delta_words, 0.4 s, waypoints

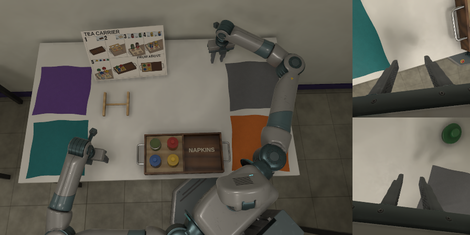R 224 1304 773, -1 100 -1, 98 1 18, 41. L -365 1258 216, 0 100 0, 99 0 -14, 67. Base. Camera 1417, 0 95 32, 100 0 0

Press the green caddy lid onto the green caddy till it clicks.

R right 80 down 37 away 149 cw 9 L right 0 B500500500
